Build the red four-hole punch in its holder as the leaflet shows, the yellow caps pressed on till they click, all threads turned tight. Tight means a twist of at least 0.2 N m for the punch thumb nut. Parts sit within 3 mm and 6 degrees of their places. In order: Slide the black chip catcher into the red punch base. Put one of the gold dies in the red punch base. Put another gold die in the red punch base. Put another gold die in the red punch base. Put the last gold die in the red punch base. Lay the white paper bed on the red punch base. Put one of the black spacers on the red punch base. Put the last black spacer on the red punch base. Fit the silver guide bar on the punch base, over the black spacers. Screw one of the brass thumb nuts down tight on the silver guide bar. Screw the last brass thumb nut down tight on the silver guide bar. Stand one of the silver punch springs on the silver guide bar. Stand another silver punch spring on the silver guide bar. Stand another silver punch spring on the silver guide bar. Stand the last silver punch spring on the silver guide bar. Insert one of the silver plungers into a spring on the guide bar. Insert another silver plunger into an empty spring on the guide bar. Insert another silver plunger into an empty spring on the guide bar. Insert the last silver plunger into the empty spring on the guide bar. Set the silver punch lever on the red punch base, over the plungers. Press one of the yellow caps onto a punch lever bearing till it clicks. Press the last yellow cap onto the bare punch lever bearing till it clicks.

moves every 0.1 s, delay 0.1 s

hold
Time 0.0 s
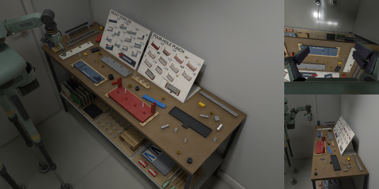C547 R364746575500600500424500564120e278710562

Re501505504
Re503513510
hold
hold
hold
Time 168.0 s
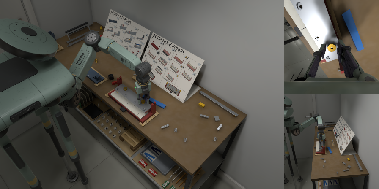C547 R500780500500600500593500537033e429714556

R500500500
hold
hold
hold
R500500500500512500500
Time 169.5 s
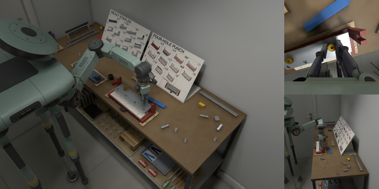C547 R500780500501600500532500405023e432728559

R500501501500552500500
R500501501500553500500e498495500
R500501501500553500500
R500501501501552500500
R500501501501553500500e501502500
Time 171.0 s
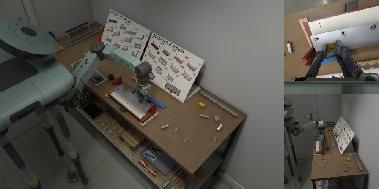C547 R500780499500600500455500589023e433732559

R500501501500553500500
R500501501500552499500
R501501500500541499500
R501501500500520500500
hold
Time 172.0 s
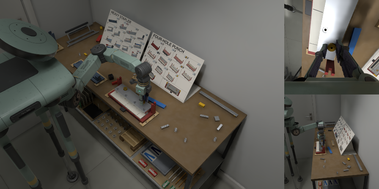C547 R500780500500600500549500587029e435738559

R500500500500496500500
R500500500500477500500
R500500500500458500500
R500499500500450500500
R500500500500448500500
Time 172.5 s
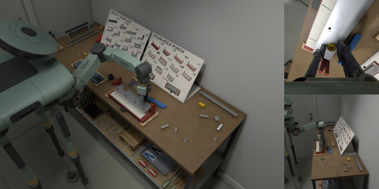C547 R500780500500600500517500599033e434736559

R500500501500448500500
R501500501500447500500
R500500500500448500500
R500500500500447500500
R500499501500448500500
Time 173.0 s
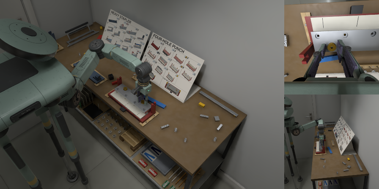C547 R500780500500600500426500568033e433728559

R500500501500447500500
R500500500500448500500
R500500500500447500500
R500500501500448499500
R500500501500447499500e497494499
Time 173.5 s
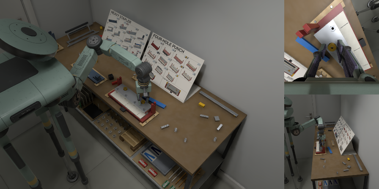C547 R500780500500600500403500475033e431719557

R499500500499448500500e499502501
R500500500499448500500
R500500500500448500500e500500500
R499499500500447500500e500501500
R499500500500448500500e500502501
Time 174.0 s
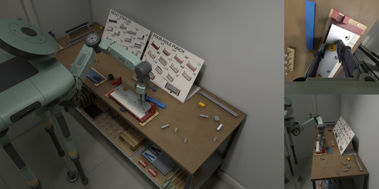C547 R500780500500600500469500405033e430717557

R500500500500448500500e500502501
R500500500500447500500
R500500500500447500500e500500500
R500500500500448500500e500502501
R500501499500447500500e501503501
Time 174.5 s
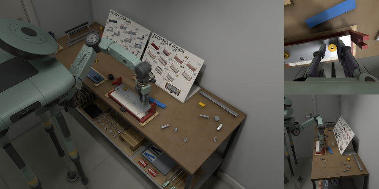C547 R500780500500600500563500422033e429717557

R499500499500447500500e501502500
R500500499500448500500
R500500500500448500500
R500499500500452500500e500499500
R500499500499470500500e502512504
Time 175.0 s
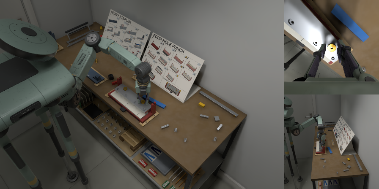C547 R500780500500600500599500512033e429714555

hold
hold
R500500500500500500467
hold
hold
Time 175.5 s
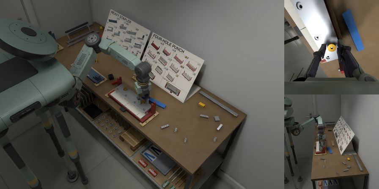C547 R500780500500600500593500538032e429717557

hold
hold
hold
R500500500501504500500
R500500500501522500500
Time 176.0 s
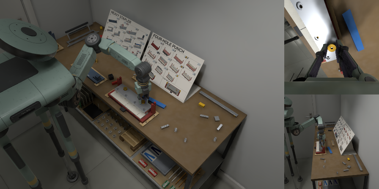C547 R500780500500600499593500538023e429717557

R500500500500542500500
R500500500499551500500
R500500500500552500500
R500500501500553500500e504519504
R500500501500552500500
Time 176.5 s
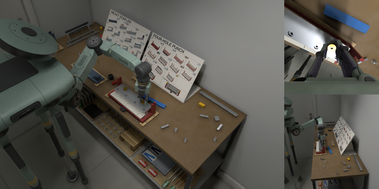C547 R500780500500600500594500466023e431722558

R500500501500553500500
R500500501500553500500
R500500501500552500500
R500500501500552500500e504516501
R500500501500552500500e500505501
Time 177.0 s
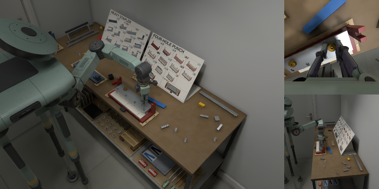C547 R500780500500600500522500402023e433731559

R500500501500553500500e498495500
R500500501500552500500
R500500501500552500500
R500500501501553500500e499497500
R500500501501553500500e500495499
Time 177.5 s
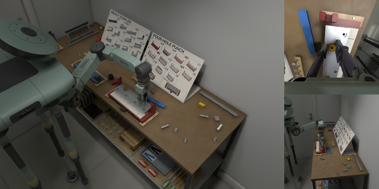C547 R500780500500600499430500428023e434734559

R500500501501552500500
R500500501500553500500e501503500
R500500501500553500500e498494500
R500500501500552500500
R500501501501552500500
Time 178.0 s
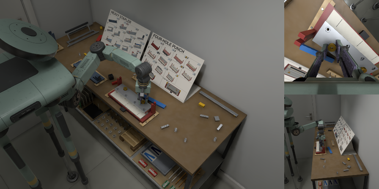C547 R500780499500600499402500521023e434733559

R500500501501551500500e499496500
R500501501500552500500e497491500
R500501501500553500500
R500501501500552500500
R500501501500552500500e498495500
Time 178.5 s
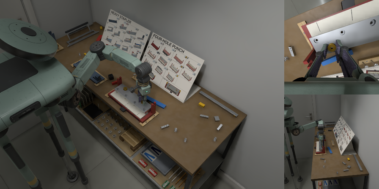C547 R500780499500600500465500594023e434733559

R500501501500553499500
R500501501500549499500
R500501501500531500500
R501501500500511500500
hold
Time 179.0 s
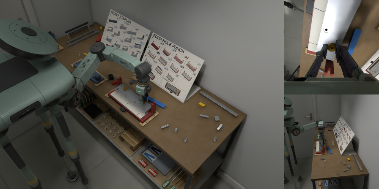C547 R500780500500600499547500588023e434735559

hold
R500500500500500500510
hold
hold
hold
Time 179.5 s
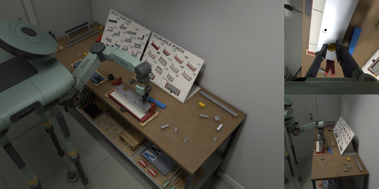C547 R500780500500600500549500587028e434735559

R500500500500496500500
R501501500500477500500
R501500500500457500500
R501500500500448500500
R500500500500448500500
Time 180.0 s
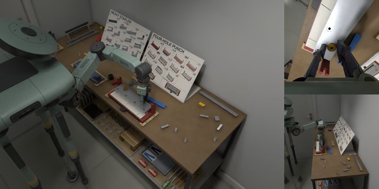C547 R500780499500600500517500598033e433732559

R500500501500447500500e495482498
R500500501500446500500
R500499500500448500500
R501500500500448500500
R501500500500447500500
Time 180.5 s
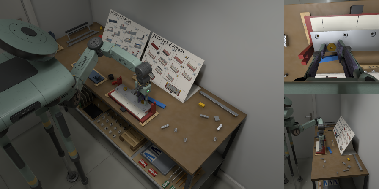C547 R500780500500600500426500568033e431723558

R500500500499447500500
R500500501500449499500
R499500501500448500500e498500501
R499500500500448500500
R500500501500447500500e499501501
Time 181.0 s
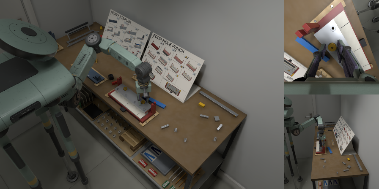C547 R500780500500600500403500475033e430717557

R500499501500448500500e499502501
R500500500500447500500e500500500
R500500500500448500500e500502501
R499500500500448500500
R499500500500448500500e499499500
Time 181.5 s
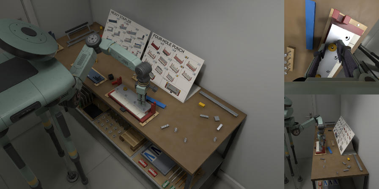C547 R500780500500600500470500405033e430717557

R500500500500447500500e500503501
R500500500500447500500e500501500
R500500500500447500500e500503501
R499500499500448500500
R500500499500448500500e500499500
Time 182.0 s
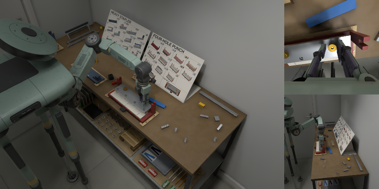C547 R500780500500600500564500423033e429718557

R500500500500447500500e501503501
R500501500500447500500
R500500499500447500500e500495498
R500499499500450500500e501502500
R500500500500469500500
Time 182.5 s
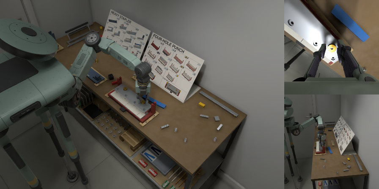C547 R500780500500600500599500511033e429716556

R500500501500489500500
R500500500
R500500500500500500466
hold
hold
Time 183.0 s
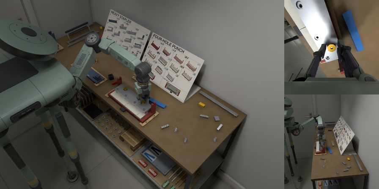C547 R500780500500600500592500539033e429716556

hold
hold
hold
R500500500500504500500
R500500500500523500500
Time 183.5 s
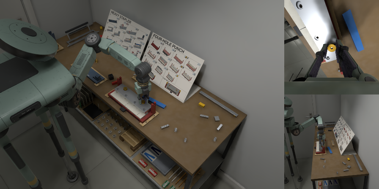C547 R500780500500600500592500539023e429716556

R500500500500542500500
R500500500500551500500e505520505
R500500501500552500500
R500500501500552500500
R500500501500553500500
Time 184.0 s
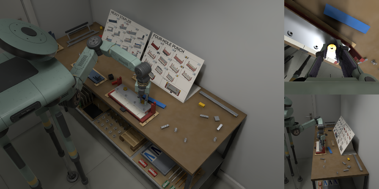C547 R500780500500600500594500467023e431723558

R500500501500553500500
R500500501500552500500
R500500501500552500500e503516502
R500500501500553500500
R500500501500553500500
